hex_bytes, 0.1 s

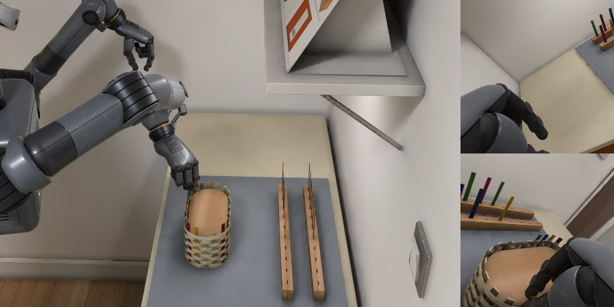R -100 1005 1414, 11 99 -4, 58 -9 -81, 0, tips 15 38 123, 24 54 125, 6 45 63, -14 43 56. L -250 854 1792, 0 100 0, -99 0 -17, 5, tips 17 -32 124, 25 -61 125, 6 -44 75, -13 -40 67. Base. Camera 1134, 0 54 84, 100 0 0

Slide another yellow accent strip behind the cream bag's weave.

8007F8805800800800F418007EA8008018217FF800800833800800826800800800800800800F47800800800800800800800800800800800800800800800
